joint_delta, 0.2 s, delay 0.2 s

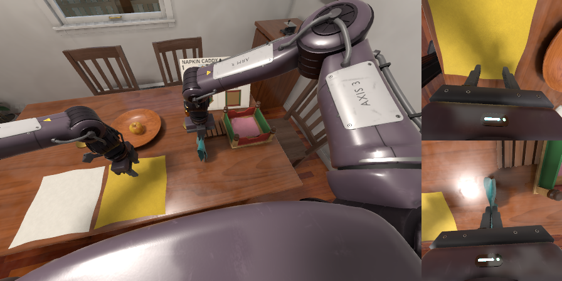R joints 109 13 -123 92 -60 18 -11, 492 -47 148, 0 0 -100, 0 -100 0, 3. L joints 106 54 -125 114 -65 0 57, 420 249 110, 0 -1 -100, 100 0 0, 50. Torso joints 718. Base. Head -12 56. Camera 126 -13 667, 54 -12 -83, -21 -98 0

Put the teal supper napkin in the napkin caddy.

R488487466380504549405497 B500500500
